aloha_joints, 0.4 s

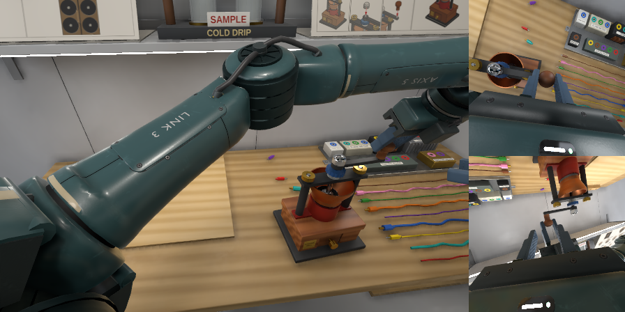R joints 82 54 -76 99 -57 38 -39, 546 -98 1025, 36 86 -37, -92 39 1, 40. L joints 105 -5 -95 51 -103 100 99, 595 14 1011, 33 34 -88, 73 -69 0, 30. Torso joints 310. Base. Head 35 35. Camera 101 50 1254, 67 46 -58, 57 -82 0
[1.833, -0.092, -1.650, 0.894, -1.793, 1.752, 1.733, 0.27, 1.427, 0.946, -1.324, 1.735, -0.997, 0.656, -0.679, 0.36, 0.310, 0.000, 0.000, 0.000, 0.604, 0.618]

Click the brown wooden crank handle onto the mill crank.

[1.826, -0.092, -1.653, 0.894, -1.795, 1.747, 1.734, 0.00, 1.427, 0.945, -1.324, 1.733, -0.996, 0.656, -0.679, 0.36, 0.310, 0.000, 0.000, 0.000, 0.603, 0.618]
